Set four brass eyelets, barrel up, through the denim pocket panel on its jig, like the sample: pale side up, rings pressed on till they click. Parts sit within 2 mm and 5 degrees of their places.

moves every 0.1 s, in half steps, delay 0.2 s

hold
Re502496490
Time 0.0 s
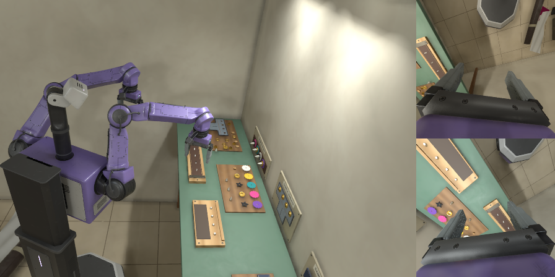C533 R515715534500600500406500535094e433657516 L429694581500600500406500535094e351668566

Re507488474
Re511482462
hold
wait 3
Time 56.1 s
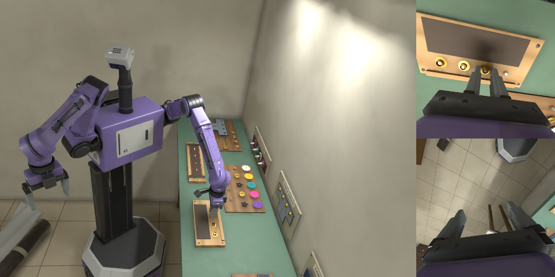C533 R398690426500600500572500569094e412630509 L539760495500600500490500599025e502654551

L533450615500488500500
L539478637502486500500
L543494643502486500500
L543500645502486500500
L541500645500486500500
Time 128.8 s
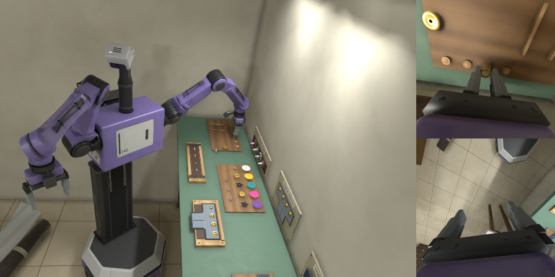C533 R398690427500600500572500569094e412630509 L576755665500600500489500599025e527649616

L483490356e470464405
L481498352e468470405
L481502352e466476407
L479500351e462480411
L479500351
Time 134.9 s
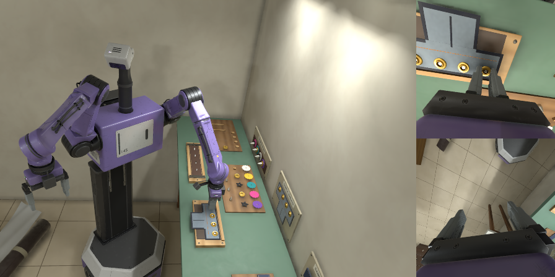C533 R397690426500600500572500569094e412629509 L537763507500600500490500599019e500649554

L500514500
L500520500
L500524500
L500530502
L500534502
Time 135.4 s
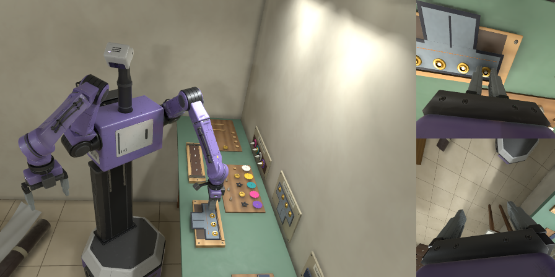C533 R397690427500600500572500569094e412629509 L537764507500600499489501599019e501650553

L500538502
L500542502
L502504498
hold
hold
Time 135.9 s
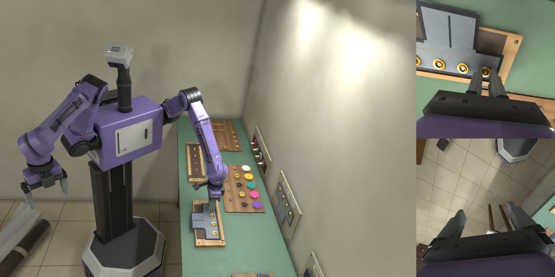C533 R396690427500600500572500569094e412629509 L537764507501600499489501599019e501650553

hold
L502504500
R500500500
L500496502
L500482502
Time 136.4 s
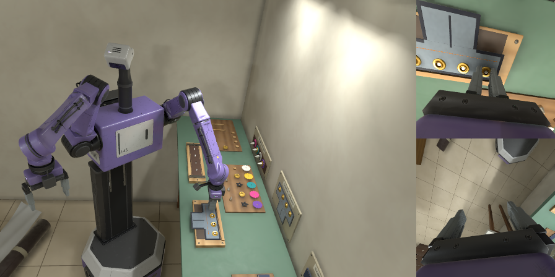C533 R397690427500600500572500569094e412629509 L538764507500600500490500599019e501650553

L496458502500500500540
L490430500500500500540
L480410500500500500540
L468398497500500500537e469448547
L460398495e469448551
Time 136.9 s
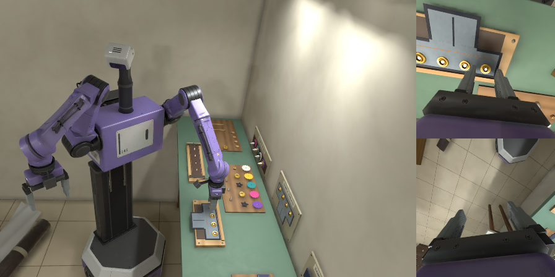C533 R398690426500600500572500569094e412629509 L537757507500600500490500599059e497645557

L456404495
L462420497
L470440497
L480462500
hold
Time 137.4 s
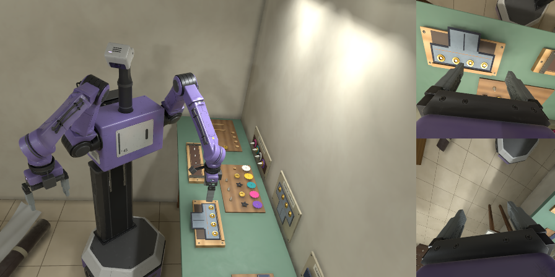C533 R397690427500600500572500569094e412629509 L529738506500600500490500599094e491636565

hold
hold
L500500500
hold
hold
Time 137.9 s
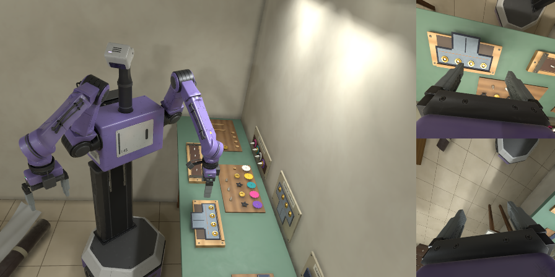C533 R397690426500600500572500569094e412629509 L528734506500600500490500599094e489635566

hold
hold
hold
hold
hold
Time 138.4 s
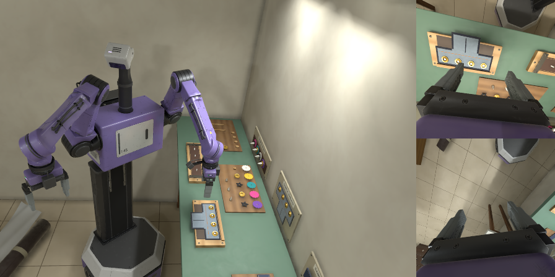C533 R397690426500600500572500569094e412629509 L527734506500600500490500599094e489635566

hold
hold
hold
hold
hold
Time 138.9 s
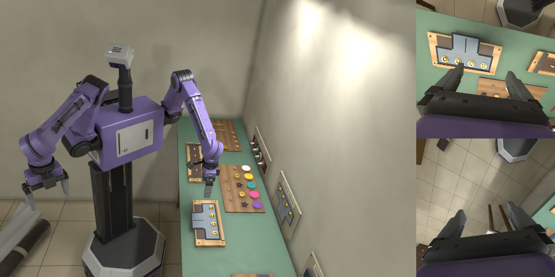C533 R397690426500600500572500569094e412629509 L527734506500600500490500599094e489635566

done
